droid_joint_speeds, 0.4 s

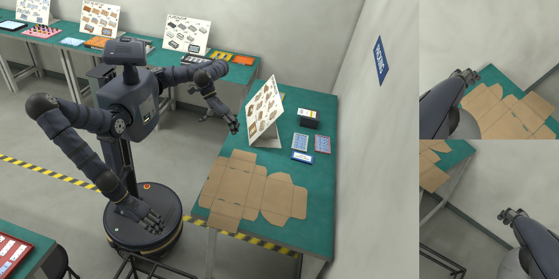R joints 14 137 -50 123 -32 11 150, 360 -493 1000, 0 0 -100, 100 0 0, 96, tips 15 -36 106, 21 130 107, 4 130 108, -13 131 104, -31 125 83. L joints 106 16 -74 102 73 -86 78, 494 -78 1180, 1 -22 -97, -98 21 -6, 96, tips 15 36 106, 21 -130 107, 4 -130 108, -13 -131 105, -30 -124 84. Torso joints 674. Base. Camera 774 -1026 1956, -23 73 -65, 94 34 5

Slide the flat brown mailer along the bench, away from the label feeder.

[0.01, 0.00, 0.00, 0.00, -0.01, 0.00, 0.01, 0.00, 0.000, 0.000, 0.000, 0.000, 0.000, 0.000, 0.000, 0.000, 0.000, 0.000, 0.000, 0.000, 0.000, 0.000, 0.000, -0.71, 0.09, 0.44, -0.17, -0.61, 0.46, -0.54, 0.00, 0.000, 0.000, 0.000, 0.000, 0.000, 0.000, 0.000, 0.000, 0.000, 0.000, 0.000, 0.000, 0.000, 0.000, 0.000, -0.001, 0.000, 0.000, 0.000]
